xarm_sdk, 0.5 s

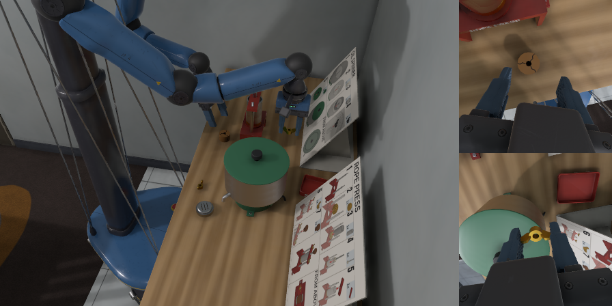R 602 0 252, 0 0 -100, 100 9 0, 39. L 318 149 103, 33 -10 -94, -28 -96 0, 64. Base. Camera 707 -940 1083, -21 67 -71, 95 30 0
right.set_servo_cartesian([601.6, 0.1, 252.4, -179.9, 0.0, 95.1])
right.set_gripper_position(351)
left.set_servo_cartesian([317.9, 148.7, 102.9, 179.9, -20.0, -16.5])
left.set_gripper_position(576)
base.move(0.0, 0.0, 0.0)

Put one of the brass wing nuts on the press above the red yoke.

right.set_servo_cartesian([604.1, 1.1, 252.0, -179.7, 0.0, 95.1])
right.set_gripper_position(3)
left.set_servo_cartesian([319.9, 149.7, 103.3, 179.8, -19.9, -16.5])
base.move(-52.4, 90.8, -6.2)
